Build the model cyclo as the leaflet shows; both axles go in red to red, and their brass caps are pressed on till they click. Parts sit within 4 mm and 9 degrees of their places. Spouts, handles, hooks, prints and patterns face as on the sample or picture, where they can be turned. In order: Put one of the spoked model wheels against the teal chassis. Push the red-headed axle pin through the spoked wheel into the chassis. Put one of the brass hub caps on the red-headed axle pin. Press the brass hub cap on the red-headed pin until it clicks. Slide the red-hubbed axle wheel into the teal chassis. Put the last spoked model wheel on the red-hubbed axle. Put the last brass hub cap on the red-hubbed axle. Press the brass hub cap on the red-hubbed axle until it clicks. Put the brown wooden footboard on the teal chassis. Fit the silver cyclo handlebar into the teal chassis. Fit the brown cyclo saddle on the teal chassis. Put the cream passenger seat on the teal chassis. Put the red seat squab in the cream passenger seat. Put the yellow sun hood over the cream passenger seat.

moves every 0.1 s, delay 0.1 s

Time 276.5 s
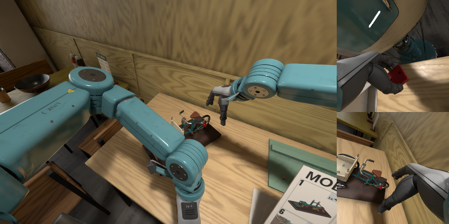C544 R547590344501600499478501598095t515492624i524601626m506602626e603525270 L515620273512595529495471596049t514485624i524421625m506421625e455549321 E518544

L484469531503515502500t502483498
L482469533503516502500
L481471534503517502500
L481475534504517501500
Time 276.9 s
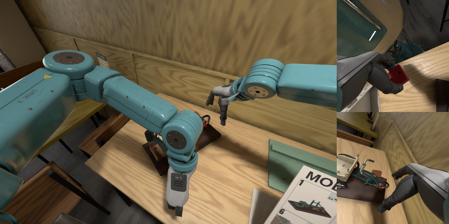C544 R547590344501600499478501598095t515492624i524601626m506602626e603525270 L509607285515594530516468593049t515486624i524421625m506421625e446539322 E518544

L482480534504517501500
L483485534504517501500
L486491535504517501500e484490498
L488496535504517500500e486494498
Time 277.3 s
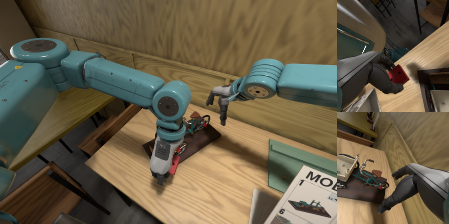C544 R547590344501600499478501598095t515492624i524601626m506602626e603525270 L501598300522593530539463585049t515486624i524421625m506421625e437534322 E518544

L491503536505517499500e489498498
L494509537505517499500
L499516538505517499500
L502522538505517499500
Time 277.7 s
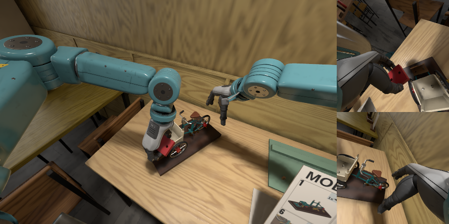C544 R547590344501600499478501598095t515492624i524601626m506602626e603525270 L498599315531591529558458570049t515486624i524421625m506421625e432533321 E518544

L506525536505515498500
L508526531505513498500
L507521523504509499500
L506514515503506499500
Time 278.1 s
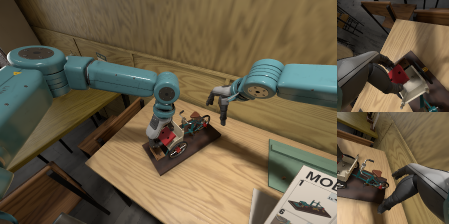C544 R547590344501600499478501598095t515492624i524601626m506602626e603525270 L500609330539588527571453553049t515486624i524421625m506421625e434539322 E518544

L503507507
hold
hold
Lt500482497
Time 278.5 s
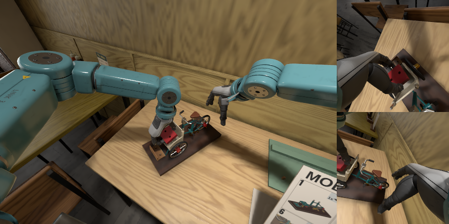C544 R547590344501600499478501598095t515492624i524601626m506602626e603525270 L501613334541587527573451548049t515486624i524421625m506421625e435541322 E518544

hold
L501499500
L501499499
hold
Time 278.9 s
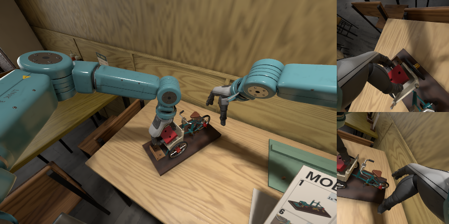C544 R547590344501600499478501598095t515492624i524601626m506602626e603525270 L501612334541587527573451548049t514485624i524421625m506421625e435540322 E518544

hold
hold
L501504501499500500500
L501508502498500499500
L501509502e502502500
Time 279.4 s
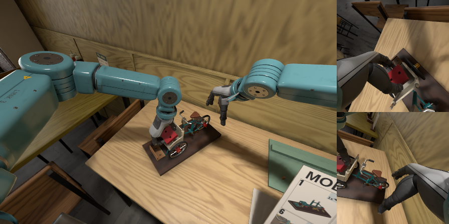C544 R547590344501600499478501598095t515492624i524601626m506602626e603525270 L502613334541587526573451548049t514485624i524421625m506421625e435541322 E518544

L501507502
L501505501
L501505500t501487498i500507499m500507498
Lt500496500i500502500m500502500
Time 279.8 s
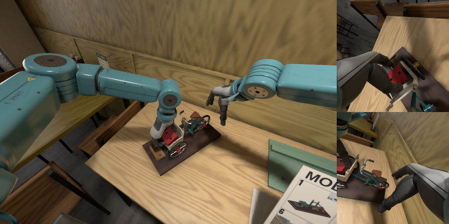C544 R547590344501600499478501598095t515492624i524601626m506602626e603525270 L502616335541587525573451549049t514485624i524421625m506421625e436542322 E518544

L500501501500499500500t500501500i500499500m500499500
L500500501t500501500i500498500m500498500
Lt500501500i500497500m500498500
Lt500501500i500497500m500498500
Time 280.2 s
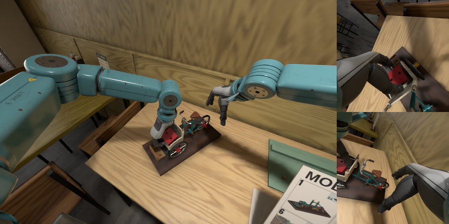C544 R547590344501600499478501598095t515492624i524601626m506602626e603525270 L502617335541587526572451549053t514488624i524421625m507420625e437542322 E518544

Li500497500
Lt500501500i500496500
hold
L499499499502500497500i500496500
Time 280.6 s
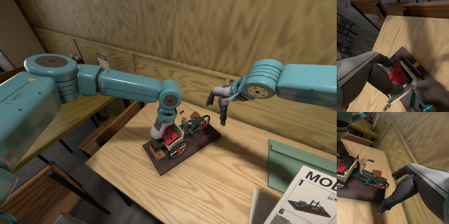C544 R547590344501600499478501598095t515492624i524601626m506602626e603525270 L502617335541587526572451549055t514489624i523420625m507418625e437542322 E518544

L498498498503500495500i500495500
L497497498505500493500
L498496498505500492500i500499500
L498497499504500493500t501500500i500502500
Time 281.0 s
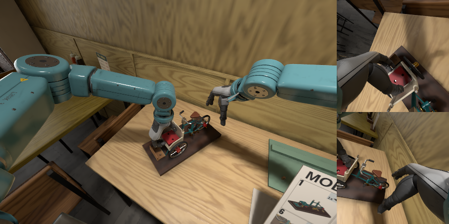C544 R547590344501600499478501598095t515492624i524601626m506602626e603525270 L502616335548582530568443546057t514489624i523415625m507418625e432542321 E518544

L499498500502500496500
L501499501
L502500501
L502500501
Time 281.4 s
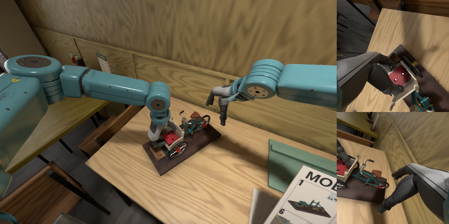C544 R547590344501600499478501598095t515492624i524601626m506602626e603525270 L502615335552579533565439545056t515489624i523417625m507418625e428542321 E518544

hold
L498498499
L496496497
L495492497
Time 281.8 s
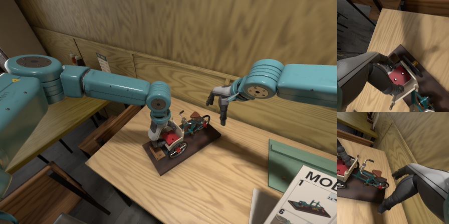C544 R547590344501600499478501598095t515492624i524601626m506602626e603525270 L502614335552579533565439545056t515489624i523418625m507418625e428542321 E518544

L495488497
L494483496
L493480496
L494482496
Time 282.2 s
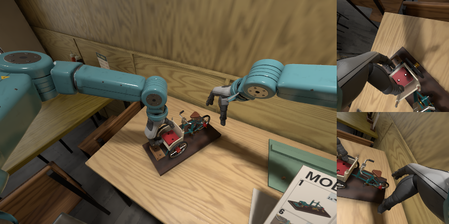C544 R547590344501600499478501598095t515492624i524601626m506602626e603525270 L499608333552579533565439545056t515489624i523418625m507418625e425540320 E518544

L496487497
L498493499
hold
L500500500
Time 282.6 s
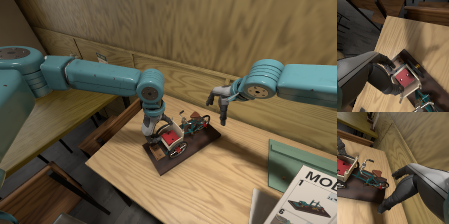C544 R547590344501600499478501598095t515492624i524601626m506602626e603525270 L498604332552579533565439545056t515489624i523418625m507418625e423537319 E518544

hold
L500499500
L497498501501497500500
L493496502501494500500
L487492503500489500500
L483489505500485500500e486492495
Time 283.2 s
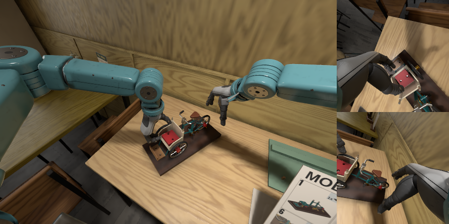C544 R547590344501600499478501598095t515492624i524601626m506602626e603525270 L496603333550579535563438547056t515489624i523418625m507418625e422537319 E518544

L480488506500483500500e484491494
L479488506500482500500e483492493
L479487506500482500500
L480487506500482500500
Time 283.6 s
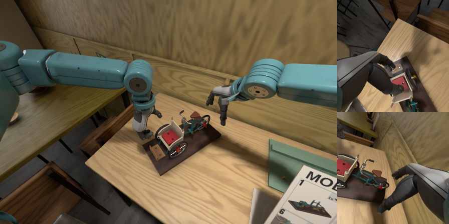C544 R547590343501600499478501598095t515492624i524601626m506602626e603525270 L488597335541579546550438561056t515489624i523418625m507418625e415533316 E518544

L481488506500483500500
L482489506500484500500
L486492504500488500500
L492494503500492500500
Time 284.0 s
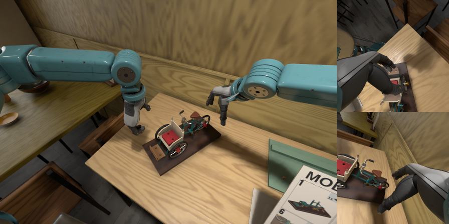C544 R547590344501600499478501598095t515492624i524601626m506602626e603525270 L479592338528579555533438571056t515489624i523418625m507418625e409532313 E518544

L496497502
hold
hold
hold
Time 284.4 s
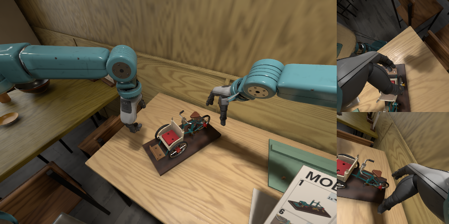C544 R547590344501600499478501598095t515492624i524601626m506602626e603525270 L476591339524578557528438573056t515489624i523418625m507418625e408531312 E518544

B499497500
B498490500
L501500499 B496480500
B493470500
B491460500
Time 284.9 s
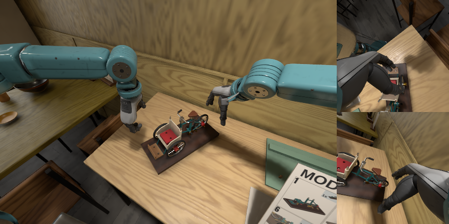C544 R547590343501600499478501598095t515492624i524601626m506602626e603525269 L477591339524579557528438573056t515489624i523418625m507418625e408531312 E518544

B490452500
B488445499
B487441499
B487438500
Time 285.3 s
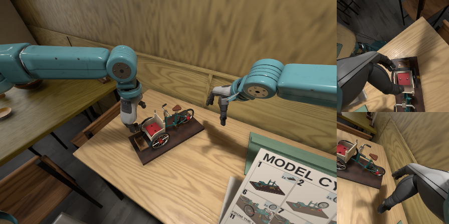C544 R547590343501600499478501598095t515492624i524601626m506602626e603525269 L476591339524579557528438573056t515489624i523418625m507418625e408531312 E518544

B486436500
B486436499
B486438499
B487442500
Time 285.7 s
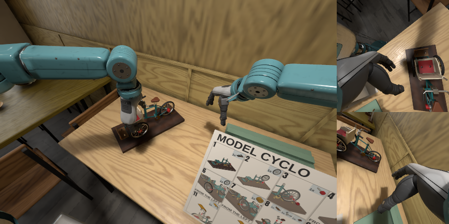C544 R547590344501600499478501598095t515492624i524601626m506602626e603525270 L476591339524579557528438573056t515489624i523418625m507418625e408531312 E518544

B489447500
B490454500
B492462500
B494471500
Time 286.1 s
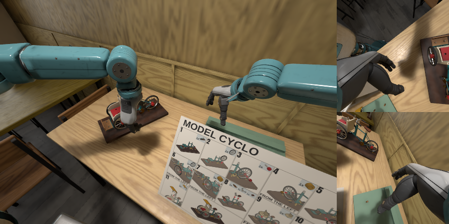C544 R547590344500600499478501598095t515492624i524601626m506602626e602525270 L476591339524579557528438573056t515489624i523418625m507418625e407531312 E518544

B496482499
B498492499
hold
hold
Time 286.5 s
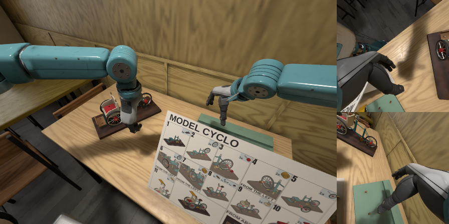C544 R547590344500600499478501598095t515492624i524601626m506602626e602525270 L476591339524578557528438573056t515489624i523418625m507418625e407531313 E518544

hold
hold
E499500
E485496
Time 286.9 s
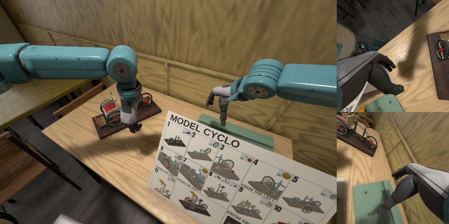C544 R547590344501600499478501598095t515492624i524601626m506602626e603525270 L476591339524579557528438573056t515489624i523418625m507418625e408531312 E518544

E458488
E429479
E412474
E418476
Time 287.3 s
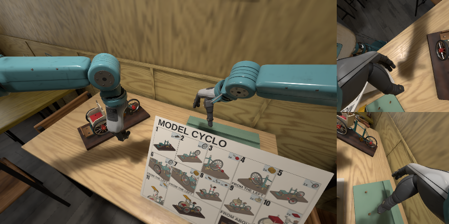C542 R530591348501600499465501594095t515492624i524601626m506602626e596526283 L461592334516579560517438577056t515489624i523418625m507418625e397532297 E510542

E444484
hold
hold
hold
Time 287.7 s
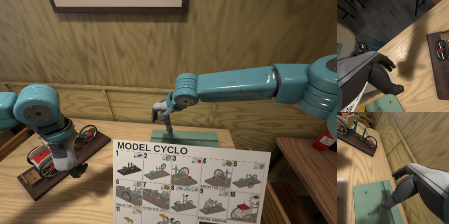C537 R495593350501600500440501580095t515492624i524601626m506602626e577528306 L433594317498579562495438578056t515489624i523418625m507418625e382534264 E494537

hold
hold
hold
R506502499500497500500t500498499i500503499m500502499
R514505498500493500500
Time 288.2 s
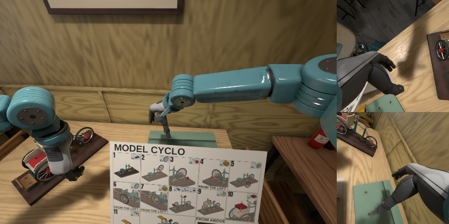C537 R494593350501600500438501579095t515492624i524601626m506602626e576528307 L432594316497579562494438578056t515489624i523418625m507418625e381534262 E493537

R524510496500489500500t500499500m500502500
R531514495500486500500
R535517495500484500500
R537518495500482500500
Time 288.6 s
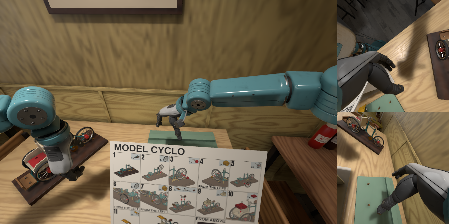C537 R505598349501600500426501567096t515490624i524602625m506604625e586531305 L432594316498578562494438578056t515489624i523418625m507418625e381534262 E493537

R538521494500482500500e530513488
R538522495501482500500
R538524495501481500500
R538526495501481500500
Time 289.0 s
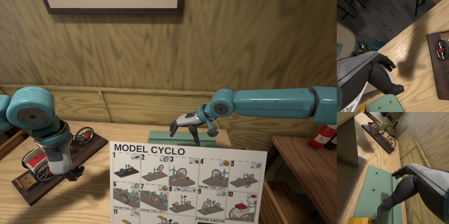C537 R521606346501600501411500545096t515490624i524602625m506604626e599537300 L432594316498579562494438578056t515489624i523418625m507418625e381534262 E493537

R538528495500482499500
R538529495500482499500
R536529495501482500500
R532527495501484500500
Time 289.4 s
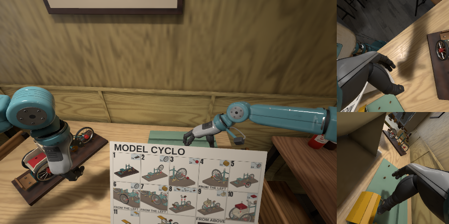C537 R537618344500600501402500520096t515490624i524602625m506604626e608547294 L432594316498578562494438578056t515489624i523418625m507418625e381534262 E493537

R524521496501488499500
R516514498500492499500
R508507499500496500500
hold
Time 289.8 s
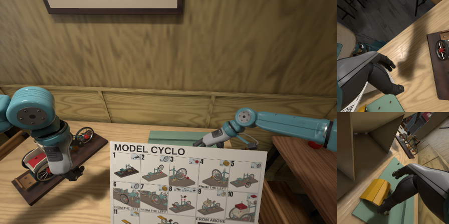C537 R546626343500600502400500505096t515490624i524602625m506604626e611554291 L432594316497578562494438578056t515489624i523418625m507418625e381534262 E493537

hold
hold
R499509501500500499500e496500503
R499518501
